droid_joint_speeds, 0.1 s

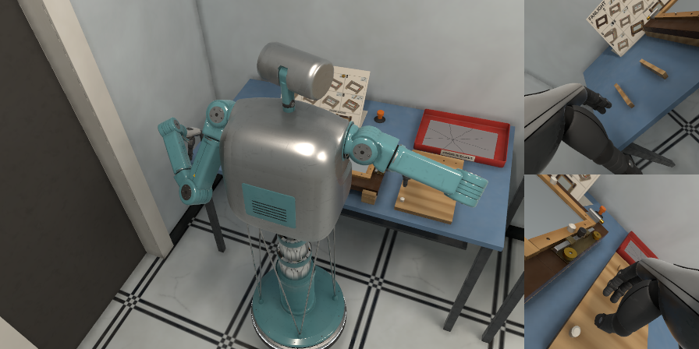R joints -13 78 -26 126 14 -44 69, 333 -355 118, 0 0 -100, 100 0 0, 29, tips 15 25 124, 24 69 125, 6 69 125. L joints -33 9 71 130 66 -89 -38, 151 490 195, 0 0 -100, -100 0 0, 96, tips 15 12 123, 21 -106 124, 4 -106 125. Torso joints 426. Base. Camera -910 -423 1401, 60 35 -72, 41 -91 -9

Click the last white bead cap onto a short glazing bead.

[0.02, -0.17, -0.06, -0.12, -0.09, 0.03, -0.08, 0.70, 0.000, 0.000, 0.000, 0.000, 0.000, 0.000, 0.000, 0.000, 0.000, 0.00, 0.00, 0.00, 0.00, 0.00, 0.00, 0.00, 0.00, 0.000, 0.000, 0.000, 0.000, 0.000, 0.000, 0.000, 0.000, 0.000, 0.000, 0.000, 0.000, 0.00]
